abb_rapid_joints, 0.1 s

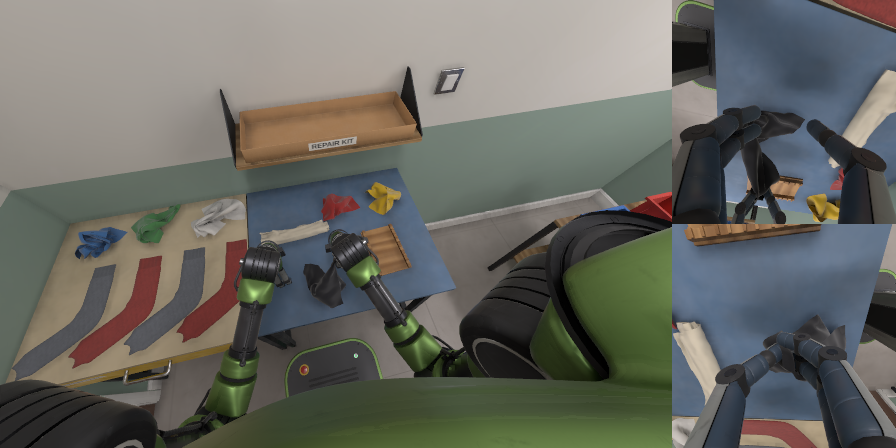R joints -24 -14 123 -15 -69 -160, 419 -106 903, 4 0 -100, -100 -6 -4, 0, tips 0 -4 145, 12 1 146, -12 2 147. L joints -25 -12 126 -17 -78 -145, 412 87 926, 0 -11 -99, 99 16 -2, 50, tips 0 34 146, 12 -33 147, -12 -33 147. Torso joints 678. Base. Camera 99 -16 1669, 51 -12 -85, -23 -97 0
T_ROB_R: MoveAbsJ [-23.5,-14.2,123.3,-14.8,-69.0,-159.5], vmax, fine, tool0;
T_ROB_R: g_MoveTo 0.0;
T_ROB_R: Set_thumb [0.0,-4.1,144.9];
T_ROB_R: Set_index [11.5,0.9,145.7];
T_ROB_R: Set_middle [-11.5,2.3,147.1];
T_ROB_L: MoveAbsJ [-24.9,-11.8,125.7,-17.0,-78.4,-145.4], vmax, fine, tool0;
T_ROB_L: g_MoveTo 50.3;
T_ROB_L: Set_thumb [0.0,34.2,145.5];
T_ROB_L: Set_index [11.5,-33.4,146.6];
T_ROB_L: Set_middle [-11.5,-32.9,146.8];
Set_torso [677.7];
Set_base [0.0,0.0,0.0];

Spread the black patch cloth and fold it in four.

T_ROB_R: MoveAbsJ [-18.6,-11.0,120.7,-11.2,-69.6,-164.0], vmax, fine, tool0;
T_ROB_R: Set_thumb [0.0,23.1,127.5];
T_ROB_R: Set_index [11.5,-19.6,133.9];
T_ROB_R: Set_middle [-11.5,-21.5,133.0];
T_ROB_L: MoveAbsJ [-26.7,-12.6,125.6,-18.6,-78.0,-143.6], vmax, fine, tool0;
T_ROB_L: g_MoveTo 49.9;
T_ROB_L: Set_thumb [0.0,34.6,145.2];
T_ROB_L: Set_index [11.5,-33.0,146.6];
T_ROB_L: Set_middle [-11.5,-32.6,146.7];
Set_base [-0.1,0.1,0.0];
